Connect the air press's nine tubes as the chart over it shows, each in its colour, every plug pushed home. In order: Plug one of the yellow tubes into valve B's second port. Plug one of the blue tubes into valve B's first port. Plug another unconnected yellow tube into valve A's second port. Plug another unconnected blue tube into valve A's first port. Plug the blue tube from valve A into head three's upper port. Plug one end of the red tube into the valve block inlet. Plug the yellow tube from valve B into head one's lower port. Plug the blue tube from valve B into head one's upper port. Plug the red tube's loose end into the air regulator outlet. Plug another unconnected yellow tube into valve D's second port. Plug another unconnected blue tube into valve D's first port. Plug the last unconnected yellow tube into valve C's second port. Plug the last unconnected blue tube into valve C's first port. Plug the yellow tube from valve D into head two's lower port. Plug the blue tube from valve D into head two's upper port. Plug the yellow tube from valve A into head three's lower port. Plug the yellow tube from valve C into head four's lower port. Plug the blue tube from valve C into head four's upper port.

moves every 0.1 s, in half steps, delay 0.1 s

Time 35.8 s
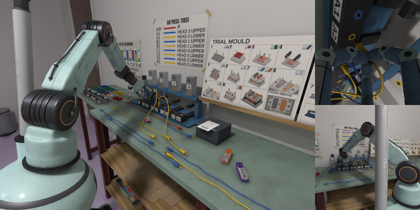C520 R485585537563572529564430533001t500493630i508503633m491503633e436490450

R498508500
R500510500
R500510500
R500510500
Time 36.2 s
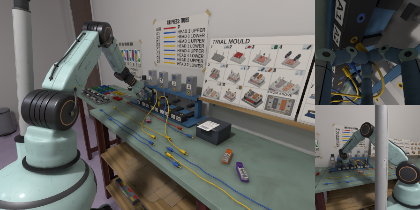C520 R485587537564571529563430533001t500493630i508503633m491503633e436491451

R500510500
R500512500
R500514500
R500514500
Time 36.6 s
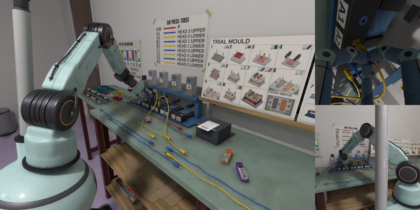C520 R485589537564571529563430533001t500494630i508504634m491504633e436492451

R500514500
R500518500
R500520500
R500520500i485491488
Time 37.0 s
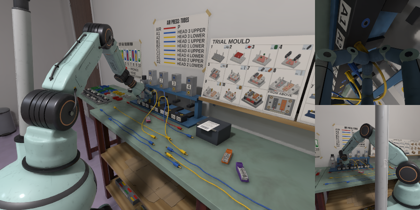C520 R485590537564571530563429533001t500495630i508505633m491505633e436493452

R502520500
R502514500
hold
hold
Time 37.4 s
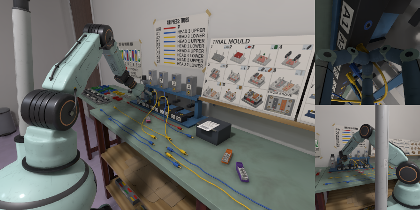C520 R485591537564571530563429533001t500495630i508505633m491505633e436493452

R502506500i486491489
R502498500t500500499i491495493m509495493
R502496500t500493501i500500497m500500497
R500496500t500489503i506504499m494504499
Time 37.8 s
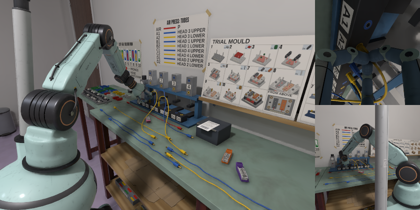C520 R485591537564571529563430533002t500492630i509504633m491504633e436493452

R500492500t500490503i507505500m493505500
R496488498t500493502m494504501
R482476491t500498501
R463462481498498498500t500499500i501501500m500501500
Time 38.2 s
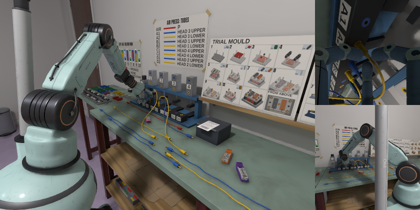C520 R484589537564571529563430533019t500482633i515508633m485508632e435491450

R447442470484490497500
R440432454468482493500t500500499
R457452424456474492500
R484480397448468492500
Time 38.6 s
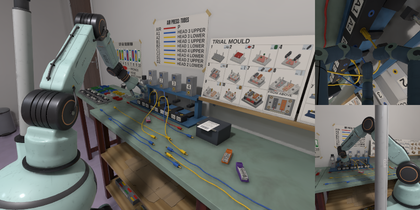C520 R473576528564573525556434550019t500482632i515509633m485509632e430480441

R499498388446464494500
R506508396446464496500
R508510402444464498500
R510512410444464500500
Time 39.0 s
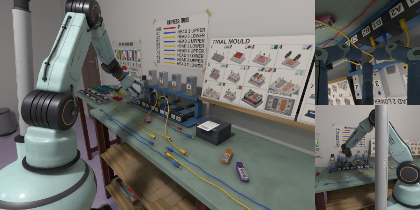C520 R472577502562578511531463587019t500482632i515509633m485509632e431471431

R512514407444462504500
R512514409444462506500
R514514411446462506500
R514516413446462510500
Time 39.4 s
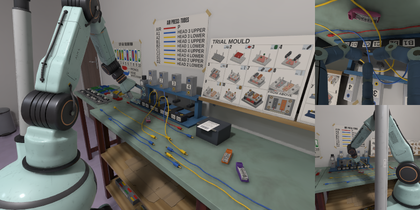C520 R475579484559581498507498600019t500482632i515509633m485509632e433468424

R514518411448462512500
R514518411451462514500
R514522407451462518500
R516526405453460520500
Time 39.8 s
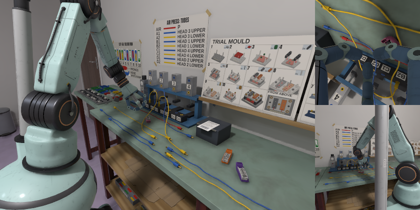C520 R477583464554583483476534591019t500482632i515509633m485509632e436466419

R518532397453460522500
R522540393455462522500
R522548399463468522500
R520552413471474517500
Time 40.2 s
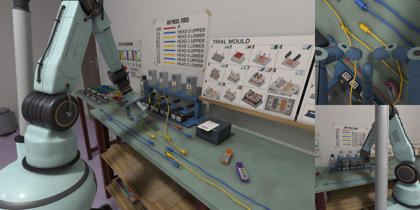C520 R481591441547583470445554564019t500482632i515509633m485509632e440466417

R517550437482484511500
R514544461490492506500
R507526484
hold
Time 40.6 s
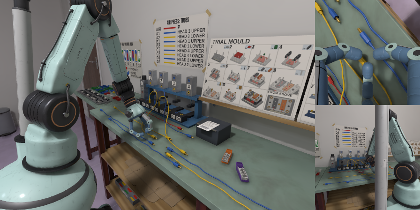C520 R485601429544583465434556550019t500482632i515509633m485509632e445470421

hold
hold
hold
hold
R502500502
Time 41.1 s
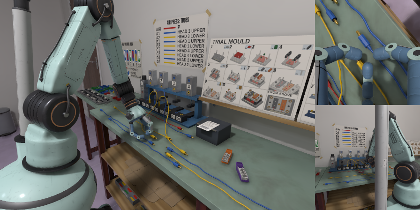C520 R485602429544583465434556551019t500482632i515509633m485509632e445470421

hold
hold
hold
R508510488
R515522477502502500500
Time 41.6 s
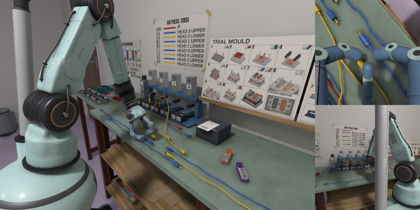C520 R485602429544583465434556551019t500482632i515509633m485509632e446470421

R515524479
R509520486
R506516494
R502512498
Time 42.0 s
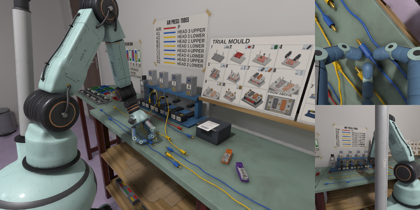C520 R488607425544583466435556552019t500482632i515509632m485509632e450473423

hold
hold
Rt500505500i497499501m504498500
hold
